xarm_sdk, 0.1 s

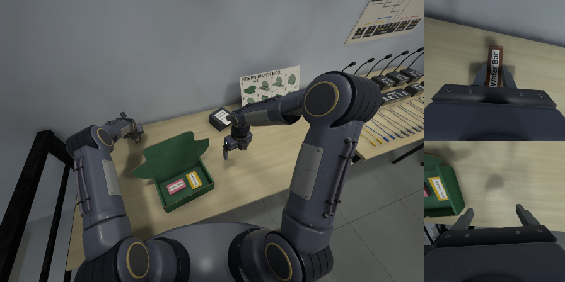R 467 -151 163, 0 0 -100, 40 -92 0, 97. L 729 394 30, 47 18 -87, 36 -93 0, 33. Base. Head -5 52. Camera 49 -6 798, 61 -5 -79, -9 -100 0
right.set_servo_cartesian([466.6, -151.4, 162.6, -179.8, -0.2, 23.7])
right.set_gripper_position(750)
left.set_servo_cartesian([728.5, 394.3, 30.2, 180.0, -30.0, 21.0])
left.set_gripper_position(253)
base.move(0.0, 0.0, 0.0)
head.move(-4.9, 51.9)

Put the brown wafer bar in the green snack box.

right.set_servo_cartesian([466.6, -151.6, 162.6, -179.8, -0.2, 23.6])
left.set_servo_cartesian([729.6, 393.9, 69.0, 180.0, -30.0, 21.0])
left.set_gripper_position(192)
